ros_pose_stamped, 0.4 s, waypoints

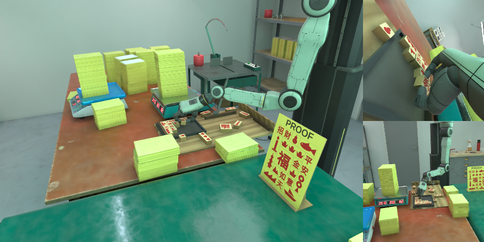R 435 -451 816, 11 -47 -88, 91 -32 28, 13, tips 23 34 128, 24 78 131, 8 54 76, -13 51 67. Base. Camera 1111 614 1439, -48 -76 -44, -83 55 -4
pose: {position: {x: 0.4352, y: -0.4508, z: 0.8160}, orientation: {x: 0.807, y: 0.537, z: -0.087, w: 0.230}}
gripper: {position: 0.0126}
thumb: {thumb_x: 0.0231, thumb_y: 0.0341, thumb_z: 0.1282}
index: {index_x: 0.0237, index_y: 0.0776, index_z: 0.1309}
middle: {middle_x: 0.0081, middle_y: 0.0541, middle_z: 0.0761}
ring: {ring_x: -0.0135, ring_y: 0.0514, ring_z: 0.0670}
base: {forward: 0.0000, left: 0.0000, turn_left: 0.000}

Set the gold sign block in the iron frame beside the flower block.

pose: {position: {x: 0.4402, y: -0.4558, z: 0.8103}, orientation: {x: 0.807, y: 0.537, z: -0.087, w: 0.230}}
gripper: {position: 0.0000}
thumb: {thumb_x: 0.0231, thumb_y: 0.0423, thumb_z: 0.1254}
index: {index_x: 0.0255, index_y: 0.0676, index_z: 0.1267}
middle: {middle_x: 0.0082, middle_y: 0.0537, middle_z: 0.0764}
ring: {ring_x: -0.0135, ring_y: 0.0515, ring_z: 0.0669}
